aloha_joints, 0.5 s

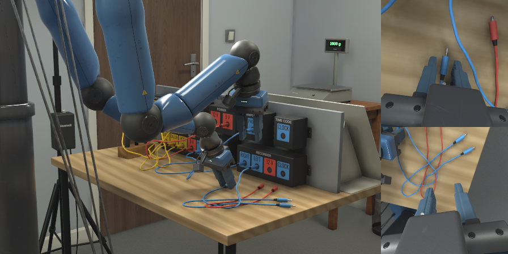R joints 5 2 121 9 -111 -29, 465 -217 212, 22 13 -97, 47 -88 -1, 34. L joints -34 16 64 -21 -60 48, 547 -20 17, 47 6 -88, 11 -99 -1, 27. Torso joints 741. Base. Camera -463 -1266 500, 56 81 -19, 82 -57 0
[-0.601, 0.271, 1.125, -0.369, -1.044, 0.840, 0.29, 0.090, 0.036, 2.117, 0.158, -1.932, -0.509, 0.36, 0.741, 0.000, 0.000, 0.000]

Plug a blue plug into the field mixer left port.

[-0.602, 0.270, 1.126, -0.369, -1.043, 0.841, 0.00, 0.090, 0.036, 2.117, 0.158, -1.933, -0.509, 0.36, 0.741, 0.000, 0.000, 0.000]
